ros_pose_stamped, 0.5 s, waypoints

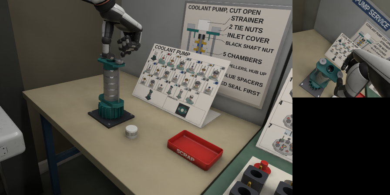R 531 -128 263, 0 0 -100, 100 7 0, 19, tips 23 36 155, 25 91 156, 9 61 105, -14 57 93, -30 56 84. Base. Camera 46 -711 457, 68 61 -41, 69 -72 7
pose: {position: {x: 0.5308, y: -0.1280, z: 0.2626}, orientation: {x: 0.681, y: 0.733, z: 0.001, w: 0.002}}
gripper: {position: 0.0189}
thumb: {thumb_x: 0.0233, thumb_y: 0.0359, thumb_z: 0.1550}
index: {index_x: 0.0246, index_y: 0.0907, index_z: 0.1556}
middle: {middle_x: 0.0091, middle_y: 0.0614, middle_z: 0.1048}
ring: {ring_x: -0.0139, ring_y: 0.0574, ring_z: 0.0935}
little: {little_x: -0.0300, little_y: 0.0557, little_z: 0.0837}
base: {forward: 0.0000, left: 0.0000, turn_left: 0.000}

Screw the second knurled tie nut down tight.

pose: {position: {x: 0.5325, y: -0.1282, z: 0.2536}, orientation: {x: 0.636, y: 0.772, z: 0.001, w: 0.002}}
gripper: {position: 0.0126}
thumb: {thumb_x: 0.0244, thumb_y: 0.0410, thumb_z: 0.1547}
index: {index_x: 0.0246, index_y: 0.0911, index_z: 0.1566}
middle: {middle_x: 0.0081, middle_y: 0.0621, middle_z: 0.1053}
ring: {ring_x: -0.0139, ring_y: 0.0566, ring_z: 0.0940}
little: {little_x: -0.0302, little_y: 0.0547, little_z: 0.0845}
base: {forward: 0.0002, left: -0.0001, turn_left: 0.000}
